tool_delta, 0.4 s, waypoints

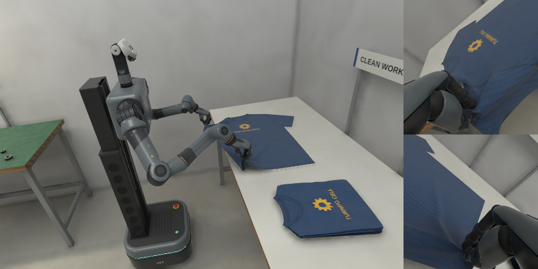R 142 769 1036, 8 100 1, 99 -8 13, 0, tips 15 38 123, 24 50 125, 6 51 124, -13 48 121. L -59 824 1546, 2 100 0, -98 2 -20, 0, tips 13 -44 122, 24 -55 126, 6 -59 128, -13 -48 121. Base. Camera 1655, -5 51 86, 99 11 0

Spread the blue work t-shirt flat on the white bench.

R497494499500500500500t506534482i498479489m500490494r500500500 L505520502497500494500t510468482i498528487m500520490r500500500 B500500500
